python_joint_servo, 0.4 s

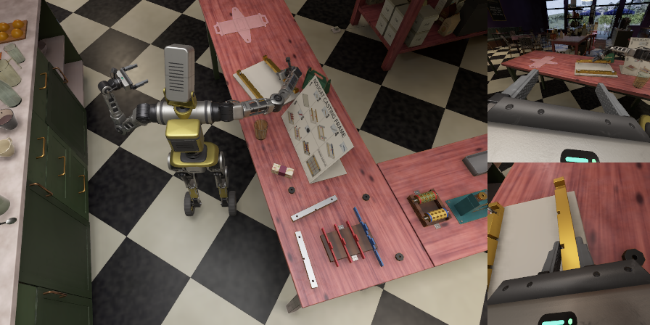R joints 55 69 -51 48 -56 59 -72, 552 -551 1006, 68 38 -63, 52 -85 4, 28. L joints 15 40 55 137 -63 90 -18, 292 269 1281, 60 -79 -11, -79 -57 -23, 110. Torso joints 472. Base. Camera -1009 -363 2547, 49 3 -87, 0 -100 -3
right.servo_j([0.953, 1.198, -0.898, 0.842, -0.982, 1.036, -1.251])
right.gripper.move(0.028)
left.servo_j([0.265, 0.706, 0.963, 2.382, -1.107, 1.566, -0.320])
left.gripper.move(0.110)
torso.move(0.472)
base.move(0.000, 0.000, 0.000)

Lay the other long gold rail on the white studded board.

right.servo_j([0.932, 1.184, -0.893, 0.823, -0.969, 1.026, -1.276])
right.gripper.move(0.000)
left.servo_j([0.264, 0.704, 0.966, 2.382, -1.105, 1.568, -0.321])
